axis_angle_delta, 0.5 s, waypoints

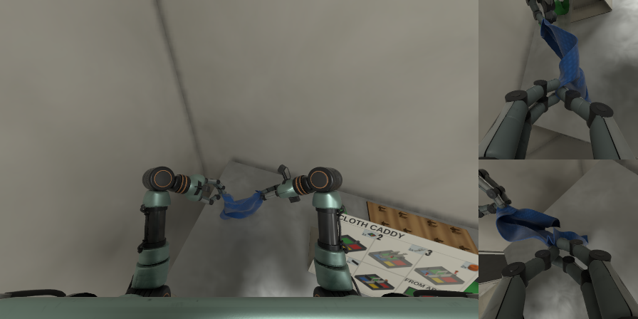R 433 -99 1042, 21 60 -77, 59 -71 -39, 0, tips 0 -7 145, 12 6 147, -12 -5 144. L 439 72 1049, 20 -68 -70, -86 22 -46, 0, tips 0 6 146, 12 -5 146, -12 -4 147. Base. Head 0 49. Camera 131 -1 1595, 66 0 -75, 0 -100 0

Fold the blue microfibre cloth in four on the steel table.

right position: -3.4 0.8 3.9; rotation: 0.08 -0.61 0.79 17.9; thumb: 0.0 0.9 -0.4; index: 0.0 -0.9 -0.4; middle: 0.0 -0.3 -0.1
left position: -3.9 1.1 3.3; rotation: -0.11 0.70 0.70 12.7; thumb: 0.0 -2.2 -1.2; index: 0.0 1.6 -0.8; middle: 0.0 1.8 -0.9
base: 0.0 0.0 0.0
